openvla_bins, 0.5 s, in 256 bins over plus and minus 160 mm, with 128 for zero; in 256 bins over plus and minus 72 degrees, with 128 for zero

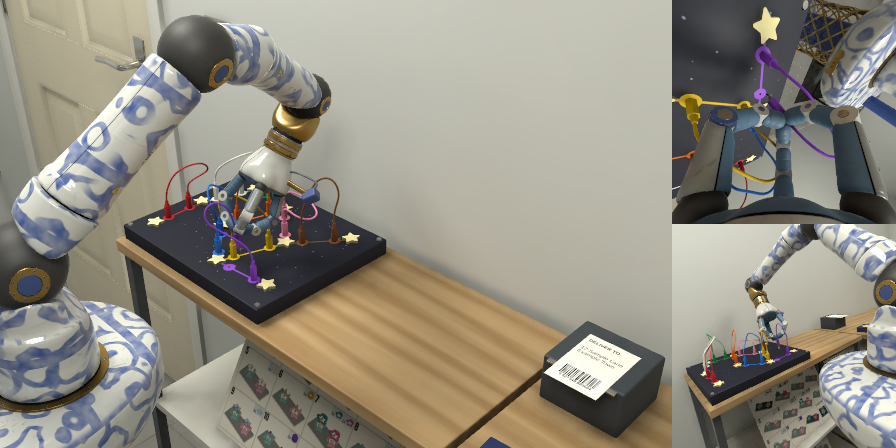R -164 14 1363, -47 87 12, -73 -32 -60, 1, tips 0 -7 130, 9 4 133, -8 4 133. Base. Camera 788, -2 -87 -50

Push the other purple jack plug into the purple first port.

117 136 140 132 119 136 0 128 128 128 128 128 128 128 128 128 128 128 128
